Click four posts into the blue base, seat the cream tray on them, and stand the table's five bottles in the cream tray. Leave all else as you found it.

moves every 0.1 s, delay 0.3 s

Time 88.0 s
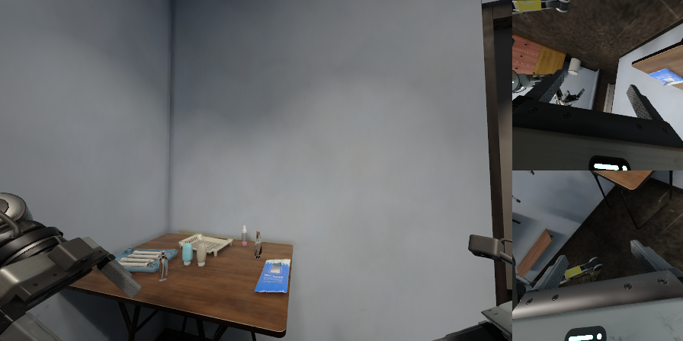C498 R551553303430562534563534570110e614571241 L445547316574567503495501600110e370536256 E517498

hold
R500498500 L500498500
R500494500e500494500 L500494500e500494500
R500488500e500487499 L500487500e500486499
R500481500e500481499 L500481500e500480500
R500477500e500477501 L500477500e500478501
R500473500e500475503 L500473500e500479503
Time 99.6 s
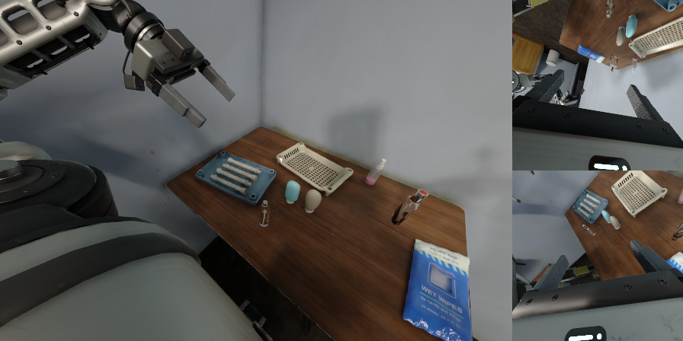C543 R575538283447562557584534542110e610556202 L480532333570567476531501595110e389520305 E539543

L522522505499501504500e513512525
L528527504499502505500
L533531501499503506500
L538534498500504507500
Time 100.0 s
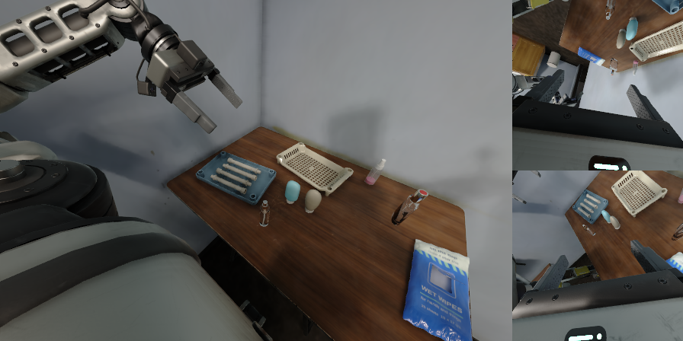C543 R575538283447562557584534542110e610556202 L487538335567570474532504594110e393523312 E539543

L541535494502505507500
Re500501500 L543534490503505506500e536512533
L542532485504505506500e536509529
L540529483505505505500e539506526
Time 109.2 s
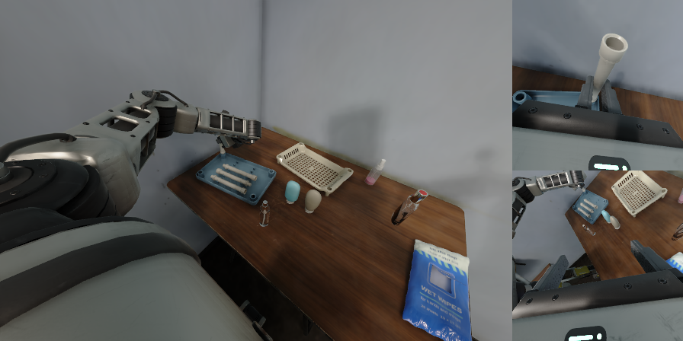C543 R575538283447562557584534542110e610556202 L459600412435553555565499576016e442539344 E539543

L500506500
L500509500
L500513500
L500517500
L499522500
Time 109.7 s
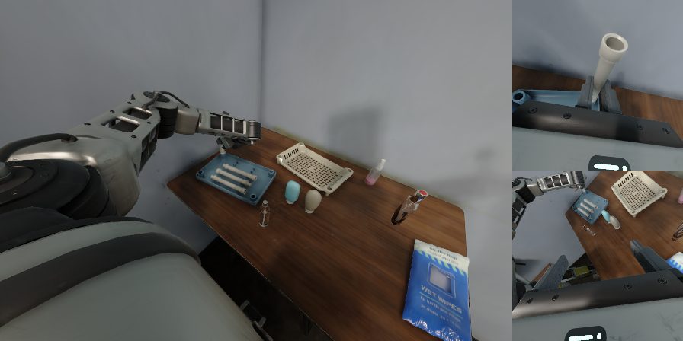C543 R575538283447562557584534542110e610556202 L459601412435552555564499576016e443540344 E539543

L499525500
L499528500
hold
hold
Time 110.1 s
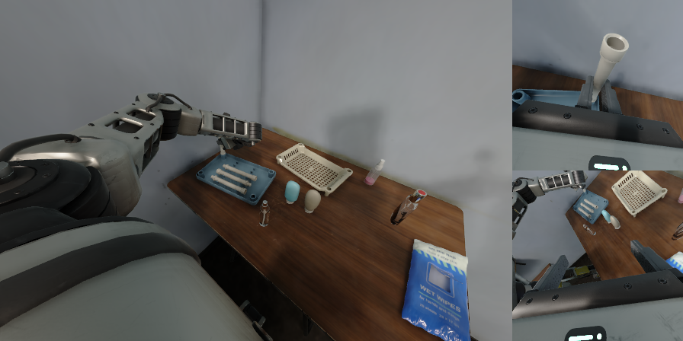C543 R575538283447562557584534542110e610556203 L459601413434551555564499577016e444541345 E539543

L499524499497502498500
L499519499
L499513499
L499506499
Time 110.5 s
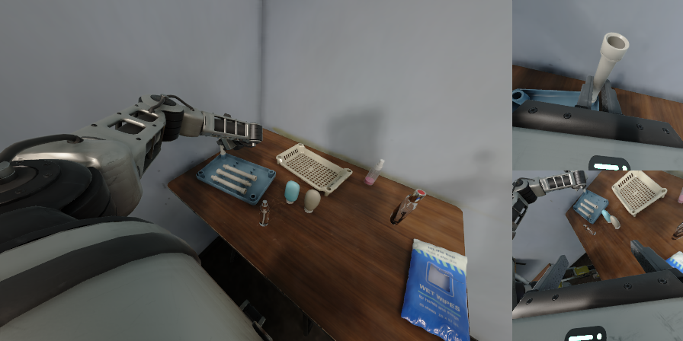C543 R575538283447562557584533542110e610556203 L459601413433550556564499577016e444541345 E539543

L500502499
L500498499
L500497499
hold
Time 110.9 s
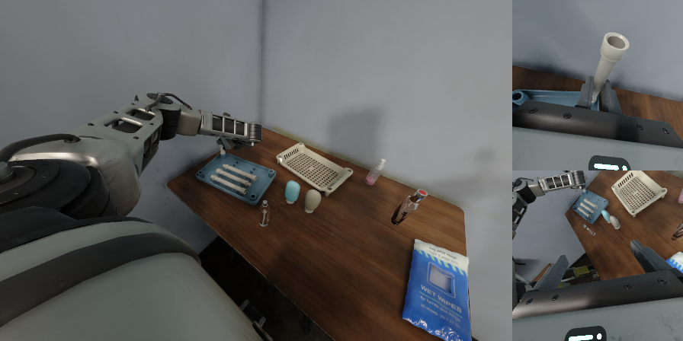C543 R575538283447562557584534542110e610556202 L459601412434550556565499576016e443540344 E539543

hold
hold
L500500500
L500501500498500499514
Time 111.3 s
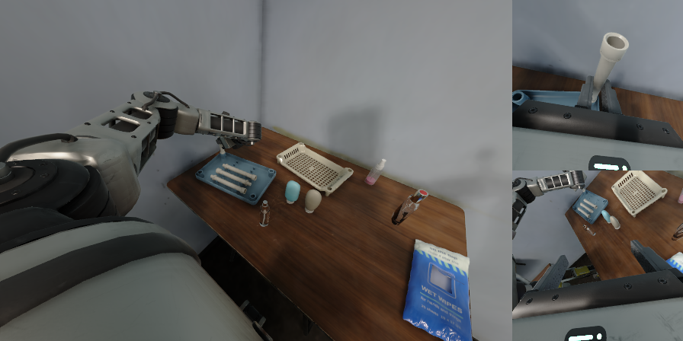C543 R575538283447562557584534542110e610556202 L459600412435551556565499576016e442540344 E539543

hold
L501501499499500500500
hold
hold
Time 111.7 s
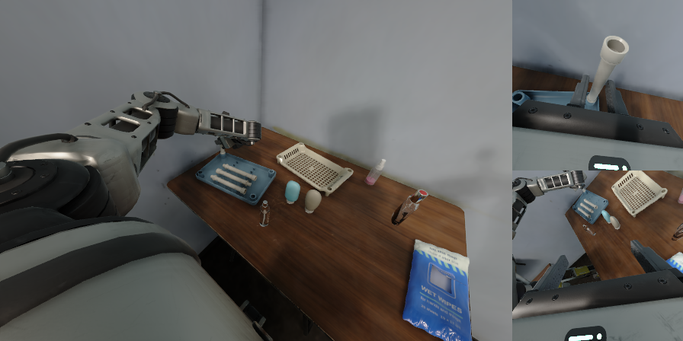C543 R575538283447562557584534542110e610556202 L459600412435552555565499576030e442540344 E539543

hold
L506494494
L513488488499500499500
L516486485498500497500
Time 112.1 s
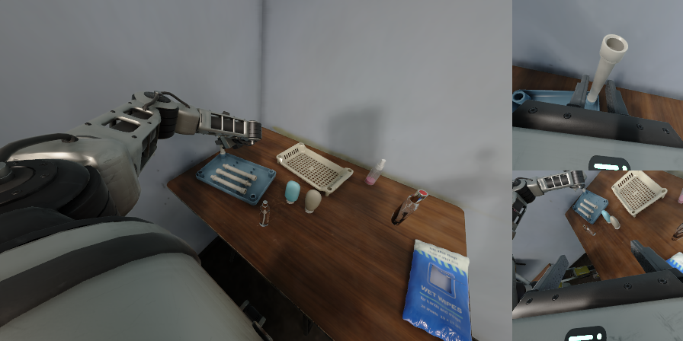C543 R575538283447562557584534542110e610556202 L459600412435552555565500576030e442540344 E539543

L514489484496499494500
L510494485493498490500
L506500486490498487500
L505502487489499485500
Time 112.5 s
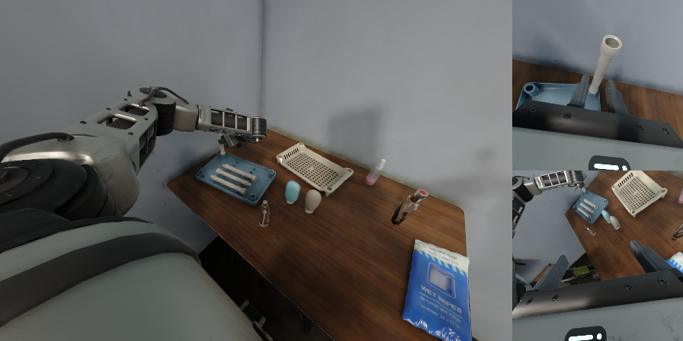C543 R575538283447562557584534542110e610556202 L465595406438557553565499576030e441537344 E539543

L505503487489499484500
L505504487490498484500
L505504487490498485500
L505504486489498485500
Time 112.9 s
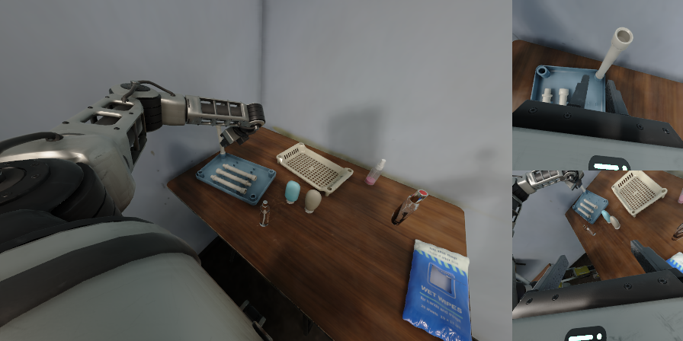C543 R575538283447562557584534542110e610556202 L468595400451577542563498578030e434535342 E539543

L505505486489498485500
L505505486489499485500
L505505487489499484500
L505506487489498484500
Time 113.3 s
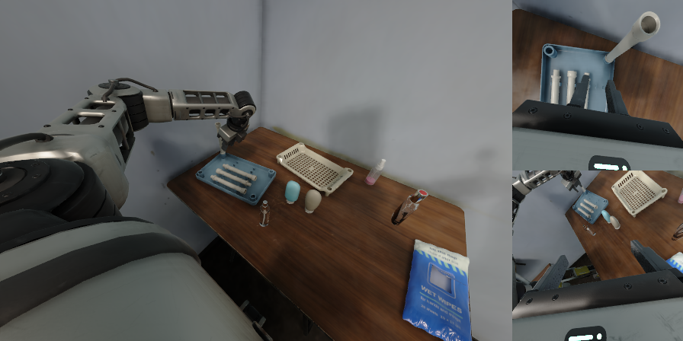C543 R575538283447562557584534542110e610556202 L470598393472593525559496581030e427534340 E539543

L505506486489498485500
L506506486489498485500
L506506486489498485500
L506506487490499485500
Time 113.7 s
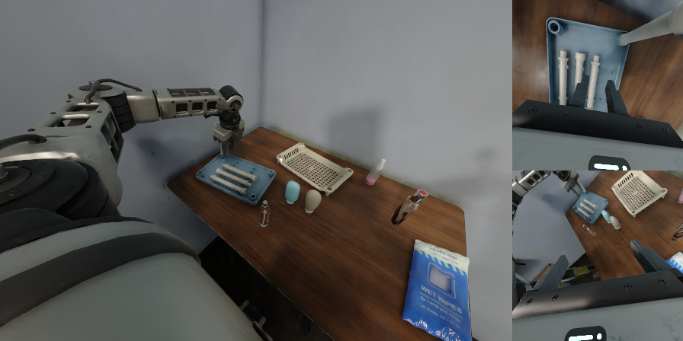C543 R575538283447562557584534542110e610556202 L472600387492599510557497582030e421534337 E539543

L505507486490499485500
L505507486489498484500
L506507487489498484500
L506507487489499485500
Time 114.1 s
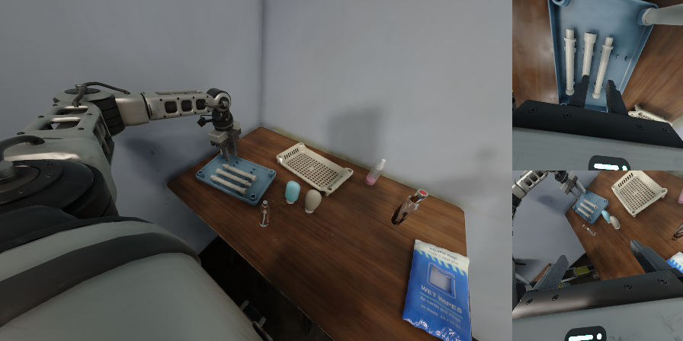C543 R575538283447562557584534542110e610556202 L475602381514599494554497584030e417535335 E539543

L505507487490499485500
L504506489491498487500
L503505491493499490500
L502503495496500494500
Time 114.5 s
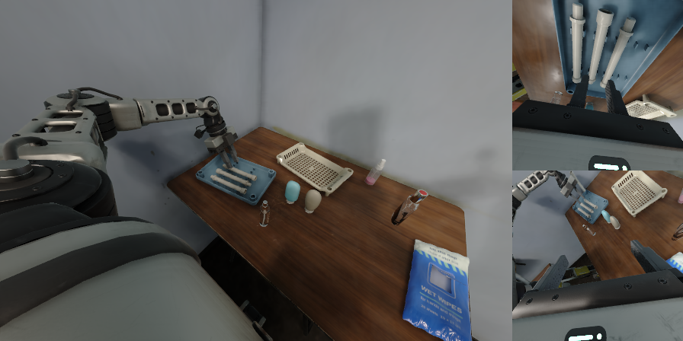C543 R575538283447562557584534542110e610556202 L477605375537591479552499586030e414536333 E539543

hold
hold
hold
L499511501
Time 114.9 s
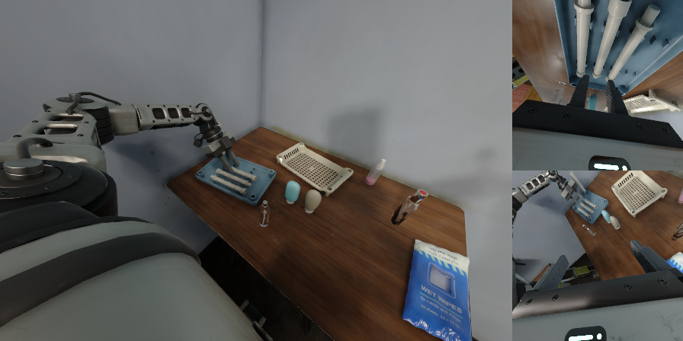C543 R575538283447562557584534542110e610556202 L478607373546585473551500586030e413537332 E539543

L497523502e508504506
L496530503499500500500e511507507
L495529504e511511506
L495525502
L497516502
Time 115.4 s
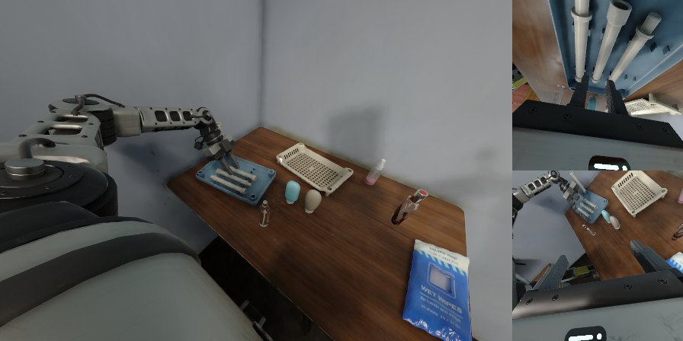C543 R575538283447562557584534542110e610556202 L477613374545585473551500586030e416539334 E539543

L499508501
hold
hold
L499503500500500501470
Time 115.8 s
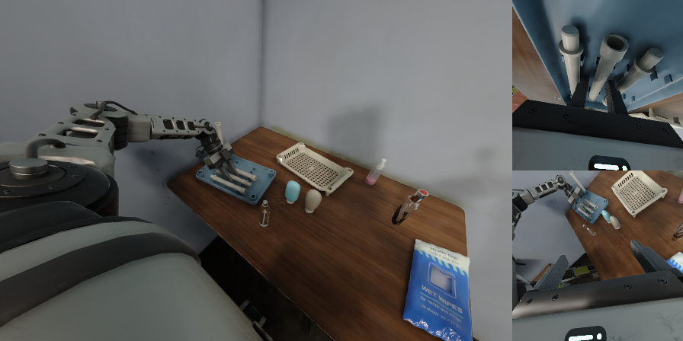C543 R575538283447562557584534542110e610556202 L476622375546584472551501586030e418542335 E539543

hold
hold
hold
hold
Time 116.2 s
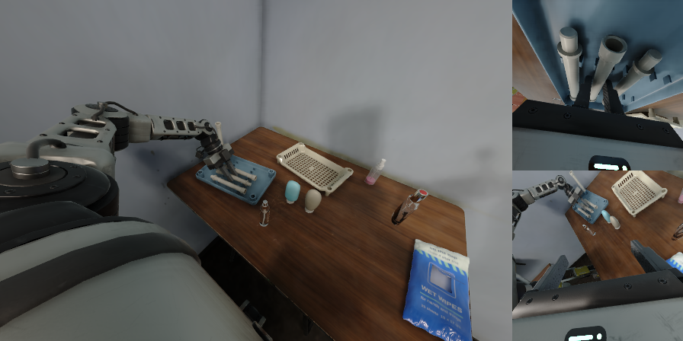C543 R575538283447562557584534542110e610556202 L476622375546585473551500586016e418542335 E539543

hold
L500491499
L500478499
L501467500499498501500
L501465498497496503500
L502473496494493505500
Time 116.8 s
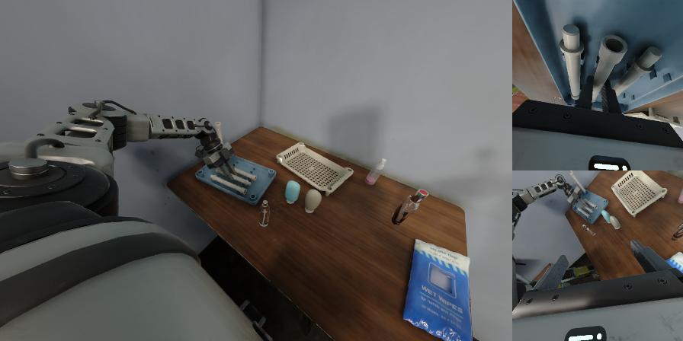C543 R575538283447562557584534542110e610556202 L476617375545585473551501586016e417540334 E539543

L503483495492489507500
L504489494490487509500
L504491493490487509500
L504492493490487509500
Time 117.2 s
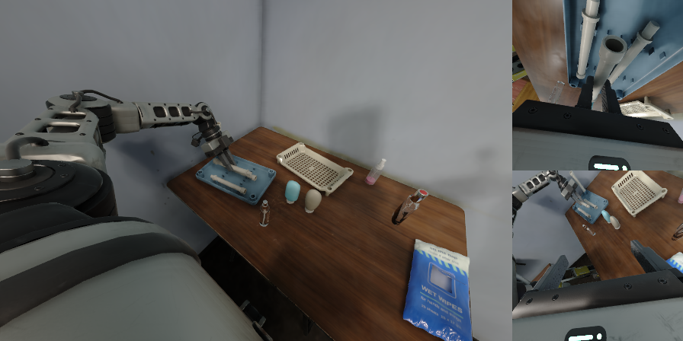C543 R575538283447562557584534542110e610556202 L476606373542586471541511591016e414536333 E539543

L504493493490487509500
L504494493490487509500
L504494493490486509500
L504493493490486509500
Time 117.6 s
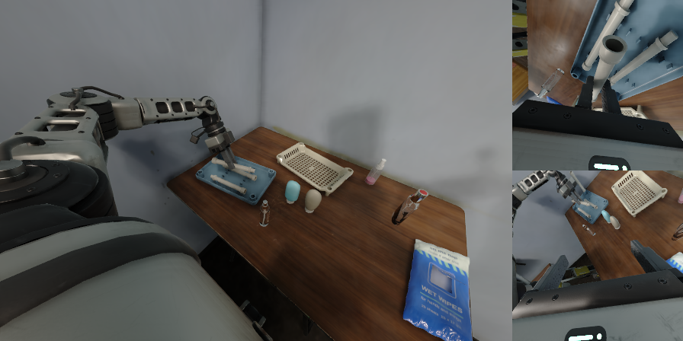C543 R575538283447562557584534542110e610556202 L478602370536587466519529594016e416535334 E539543

L504493493489487509500
L504494493489487509500
L504494493490487510500
L504494493490487510500
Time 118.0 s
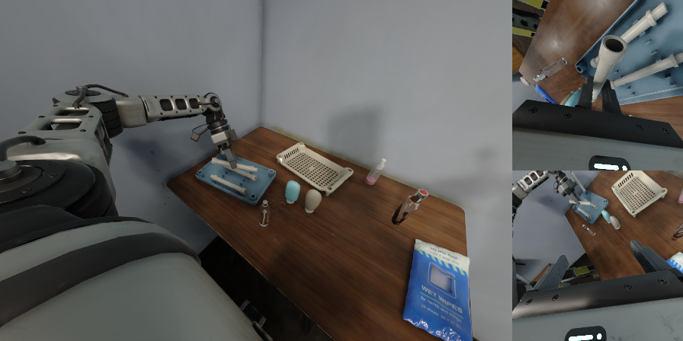C543 R575538283447562557584534542110e610556202 L480599367532586459495545589016e418535335 E539543

L505495493490486509500
L505495493490486509500
L504495493490487509500
L504495493490487509500
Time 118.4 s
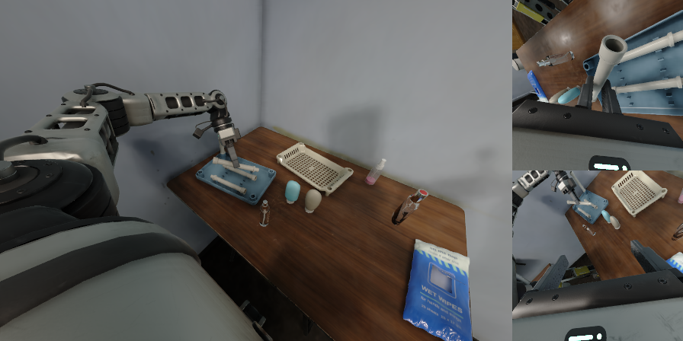C543 R575538283447562557584534542110e610556202 L482597364528583452470555578016e420535337 E539543

L505495493490486509500
L505496493490486509500
L505496493490487509500e505497503
L505496493490487509500
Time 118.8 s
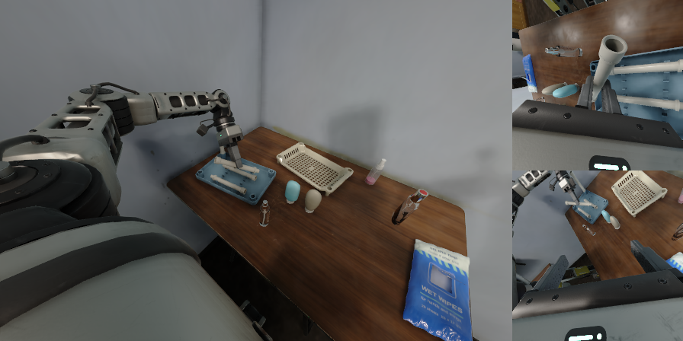C543 R575538283447562557584534542110e610556202 L484594361527579446448560561016e422535338 E539543

L505496493490487509500
L505497493490487509500
L505498493490487509500
L505498493490486510500
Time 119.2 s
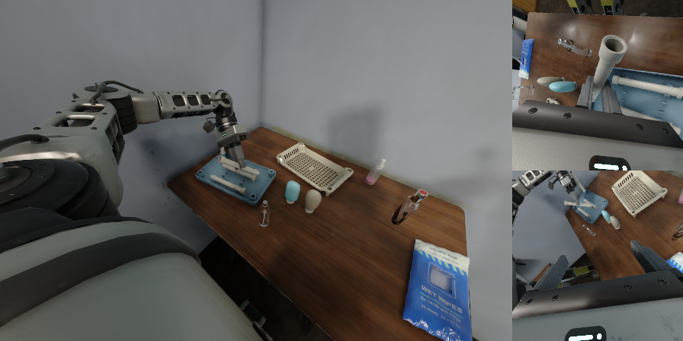C543 R575538283447562557584534542110e610556202 L486593358528575440429558539016e424535339 E539543

L505498493490486510500
L505498494490487509500
L505498494490487509500
L506498494490486509500
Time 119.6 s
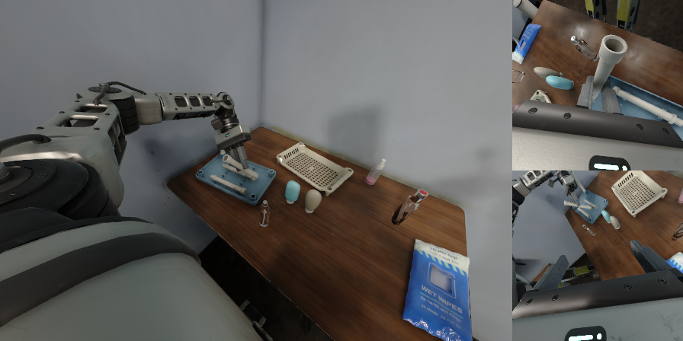C543 R575538283447562557584534542110e610556202 L488592355530570435415551515016e424535339 E539543

L506499494490486509500
L505499494490487509500
L505499493490487509500
L506500493490487509500
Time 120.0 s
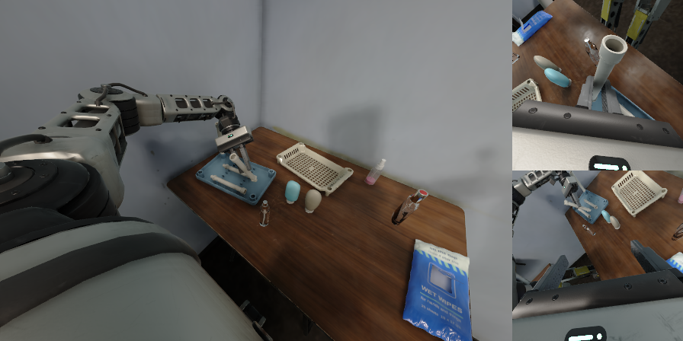C543 R575538283447562557584534542110e610556202 L491591352535563431408537486016e424536339 E539543

L506501494490486509500
L505501494490486509500
L505501494490487509500
L506502495490488508500
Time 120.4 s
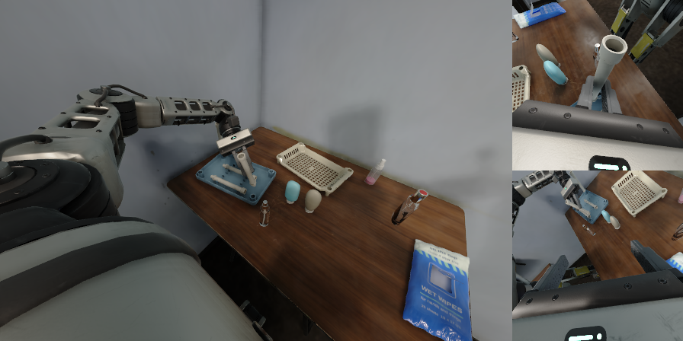C543 R575538283447562557584534542110e610556202 L493591349540559430409522466016e423536338 E539543

L506504496491488508500
L503507497494491506500
L502509498497495503500
L501506499498498501500
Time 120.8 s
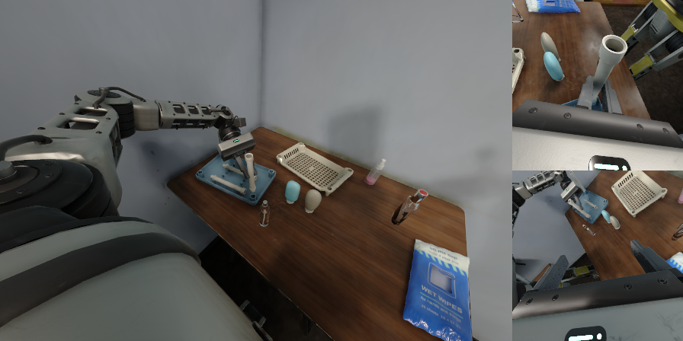C543 R575538283447562557584534542110e610556202 L495592347546554430415504447016e422537338 E539543

hold
hold
L500503500
L500505501501501500500
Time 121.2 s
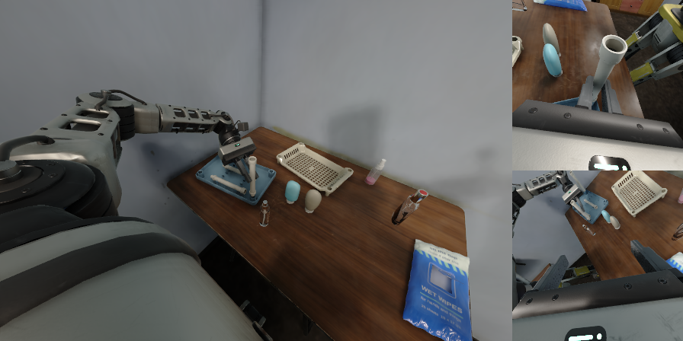C543 R575538283447562557584534542110e610556202 L496594346548553430418499443016e422537337 E539543

L500507501
L500508500
L500508500
L500506500
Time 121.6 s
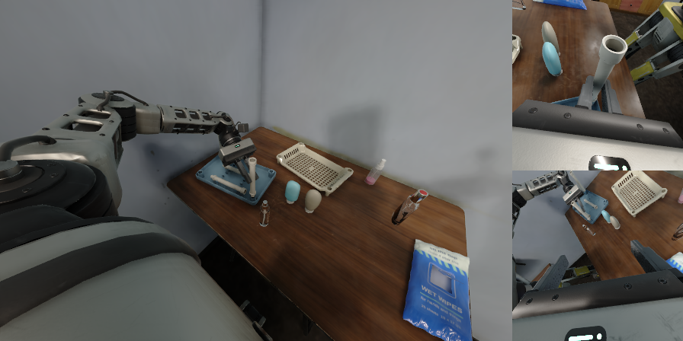C543 R575538283447562557584534542110e610556202 L496596347548554430417500444016e423538338 E539543

L500504500
hold
hold
hold
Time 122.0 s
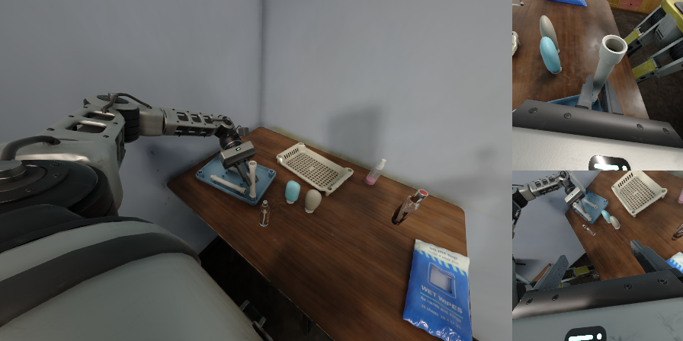C543 R575538283447562557584534542110e610556202 L496599347548554430418500443016e424539338 E539543

L500503500
L500507500
L500511500
L500515500e505502502
L500518500
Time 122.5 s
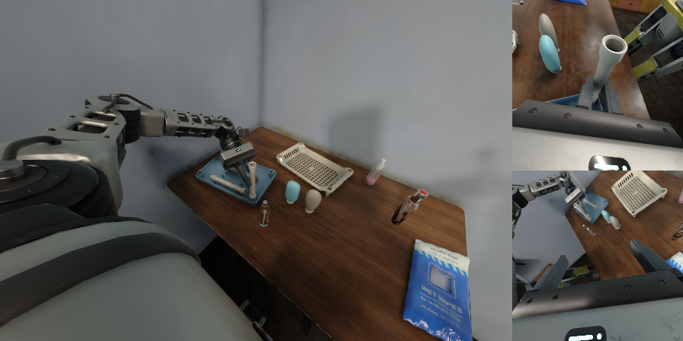C543 R575538283447562557584534542110e610556202 L496600347548553430417500444016e424540338 E539543

L500521500
L500522500
L499521500
L500515500
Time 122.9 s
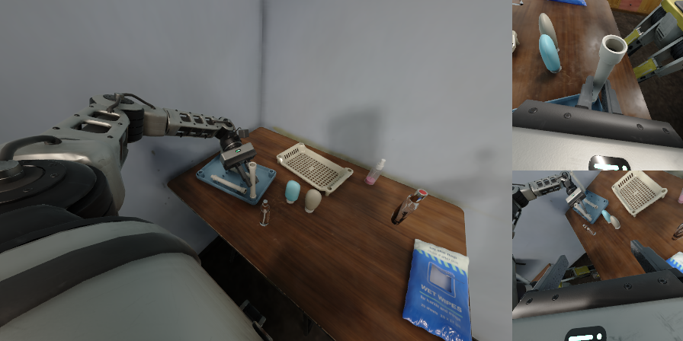C543 R575537283447562557584533542110e610556203 L496600348548551429417500444015e426540340 E539543

L500509500
L500502500
L500497500
L500496500
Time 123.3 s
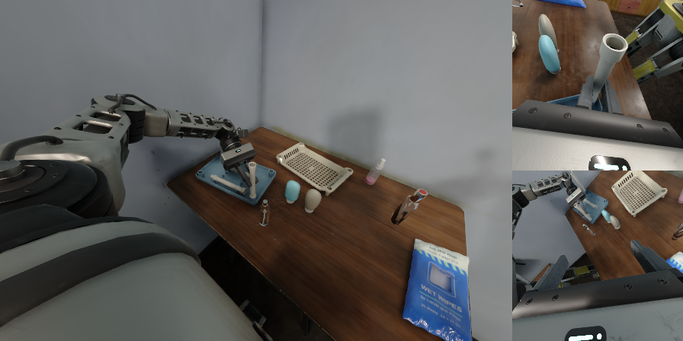C543 R575537283447562557584534542110e610556203 L496600347548552429417500444016e426539339 E539543

hold
L500498501
hold
hold
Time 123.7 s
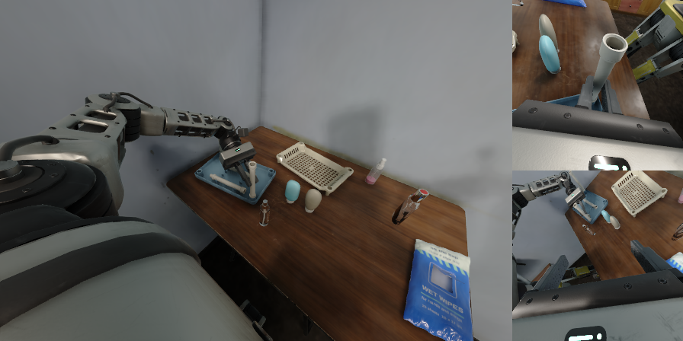C543 R575537283447562557584534542110e610555202 L496599346548552430418499443016e424539338 E539543

L500501500
L500502500502500501514
L500502501
hold
hold
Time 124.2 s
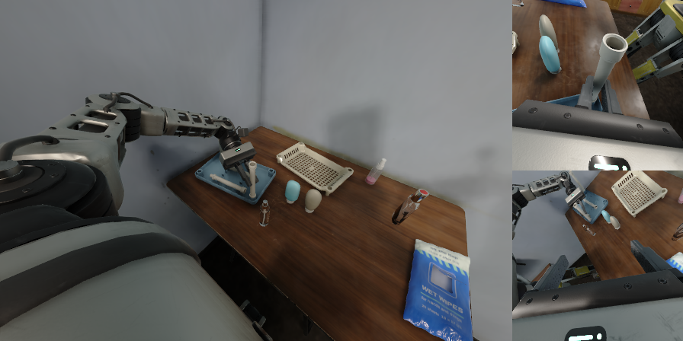C543 R575537283447562557584534542110e610555202 L496599346548552430418500443022e425539338 E539543

hold
hold
L494494507
L489488514
L487486517502499503500
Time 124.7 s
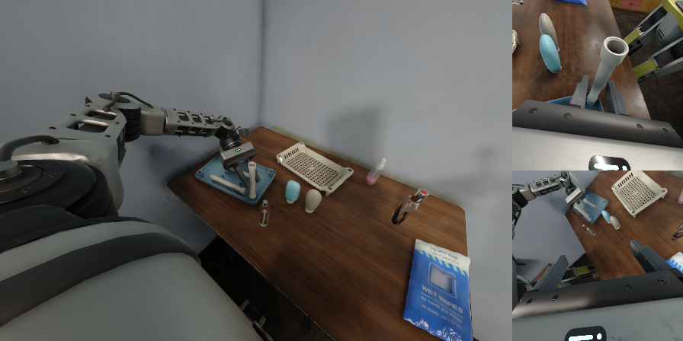C543 R575537283447562557584534542110e610555202 L496600347548554430417500444030e424539338 E539543

L487488516505498506500
L487494513508497509500
L489500509511496511500
L489503507512496513500
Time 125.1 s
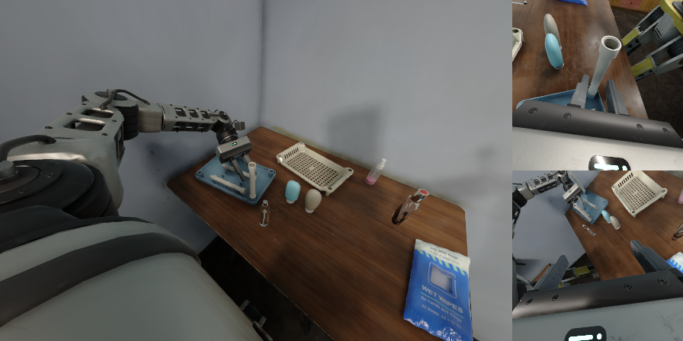C543 R575537283447562557584534542110e610555202 L491594353546558433419498442030e423536338 E539543

L489504506512495514500
L489504507512495514500
L489504507512495513500
L489505507512496513500
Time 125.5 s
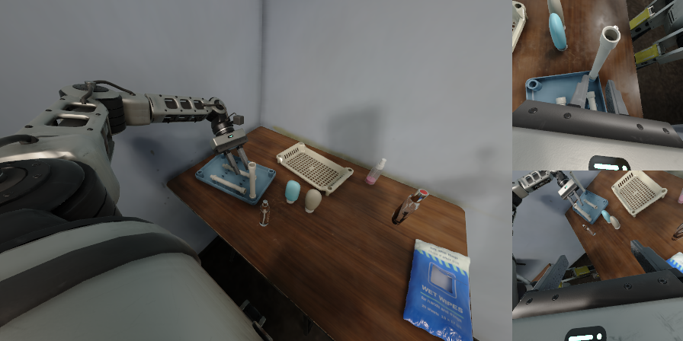C543 R575537283447562557584534542110e610555202 L486595357539574446422495437030e418532336 E539543

L488505507513496513500
L489505507513495514500
L488506507512495514500
L488507507512495513500
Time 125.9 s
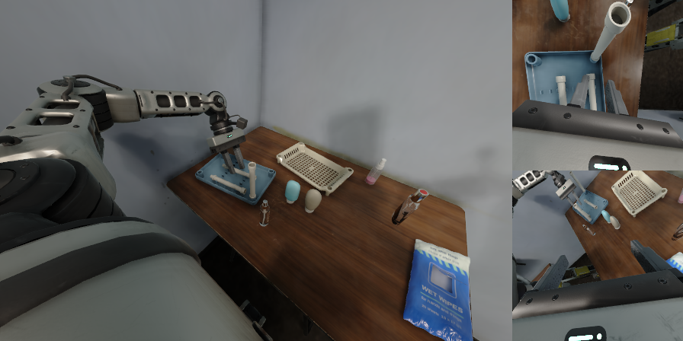C543 R575537283447562557584534542110e610555202 L481597360525590464428492431030e414530333 E539543

L488507507512495513500
L488507507512496514500e503497503
L488507507512496514500e504497503
L488507507512495513500e504498504
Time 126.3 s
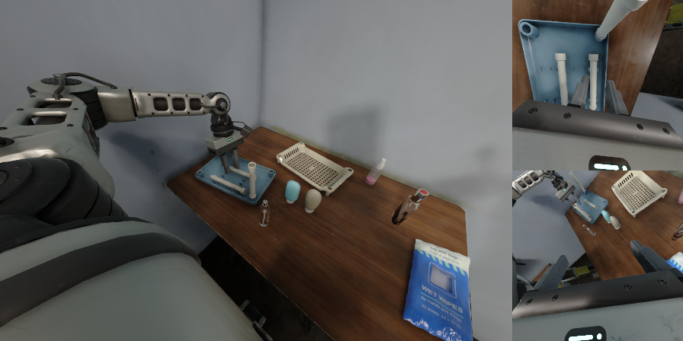C543 R575537283447562557584534542110e610555202 L476599363509598483436493424030e413530333 E539543

L488507507512495513500
L488508507513495514500
L488508507512496514500
L489507506510496511500
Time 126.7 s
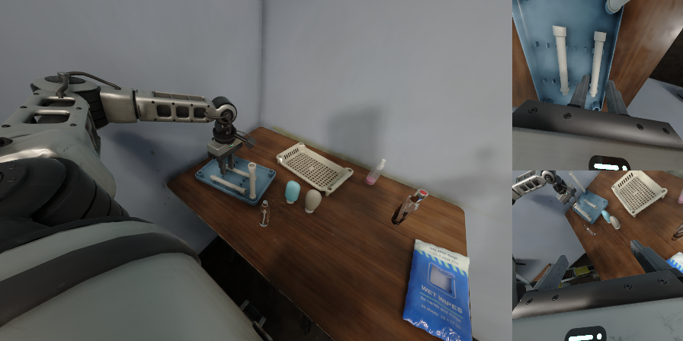C543 R575538283447562557584534542110e610556202 L471603366489599502443495418030e415529334 E539543

L491506504508497509500
L495503502505498505500
hold
hold
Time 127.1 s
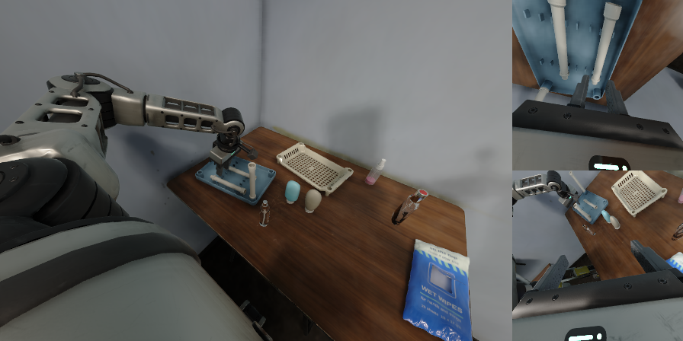C543 R575538283447562557584534542110e610556202 L466606369470594517449499414030e419530336 E539543

L502512498
L504523497499500500500
L505530497
L506531497
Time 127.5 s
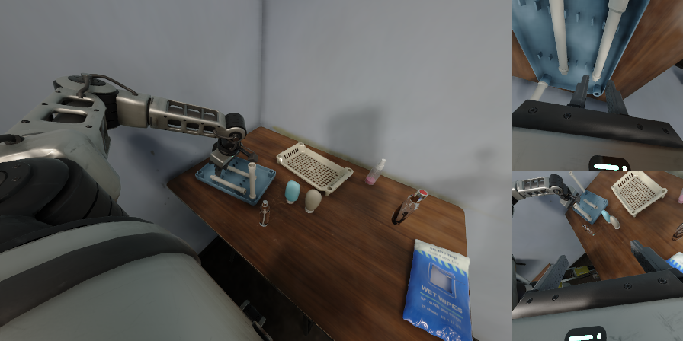C543 R575538283447562557584534542110e610556202 L465607369468593519450501414030e420531337 E539543

L505525497
L503516498
L501508499
hold
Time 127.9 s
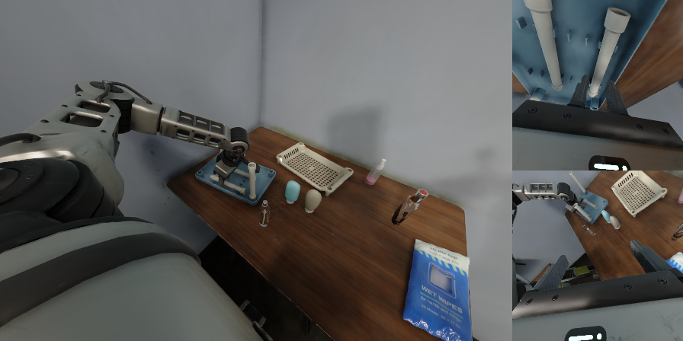C543 R575538283447562557584534542110e610556202 L468620368467593518450500414030e425535339 E539543

L500503500500500500470
hold
L500503500
hold
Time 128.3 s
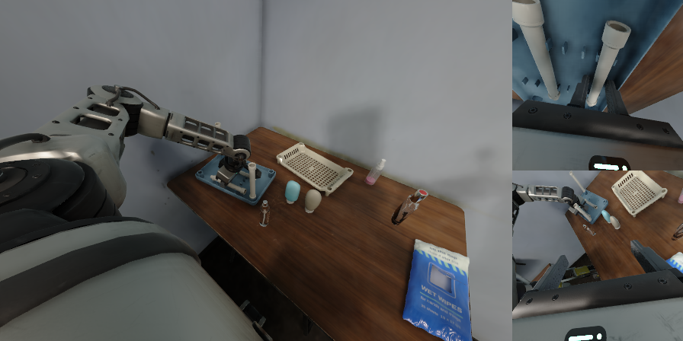C543 R575538283447562557584534542110e610556202 L468622368467593519450500413030e426535340 E539543

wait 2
L500491500e496493499
L500479500499500499500e494490498
L502468500499500498500e490489496
L505466501498499496500e488489495
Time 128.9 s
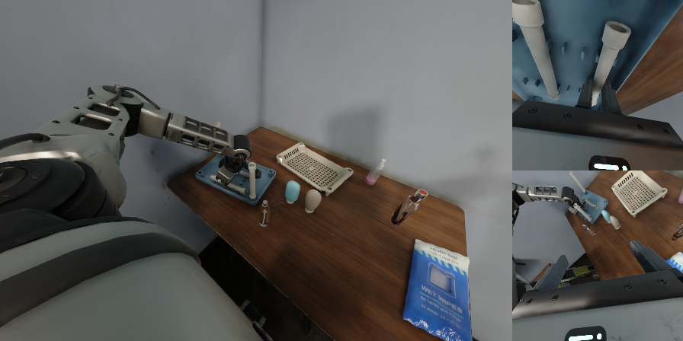C543 R575538283447562557584534542110e610556202 L468622368467593519450500414016e426534340 E539543

L510472503497498491500
L515480503495498487500
L518487504494498484500
L520490505494497483500
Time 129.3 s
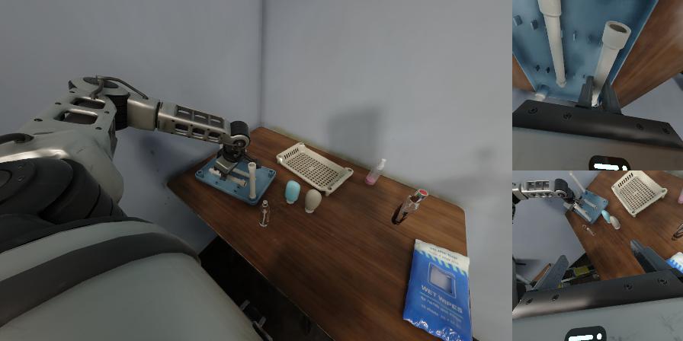C543 R575538283447562557584534542110e610555202 L470609368472595517451501413016e421530337 E539543

L520492505494497483500
L520492504494497483500
L519492504494497482500
L520492505494497482500
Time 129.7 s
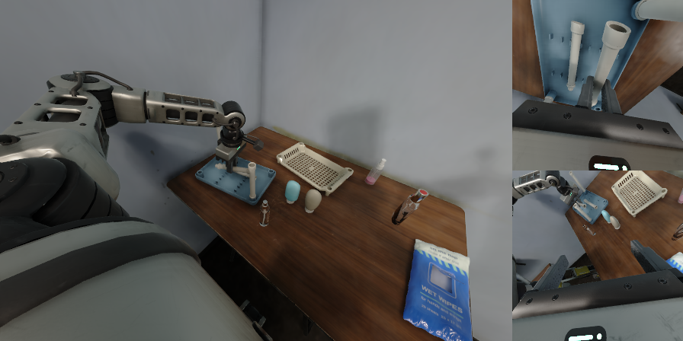C543 R575537283447562557584534542110e610555202 L478603370495600507455504411016e418529336 E539543

L520493505494497483500
L520494505494497483500
L519494504494497482500
L519493505493496482500
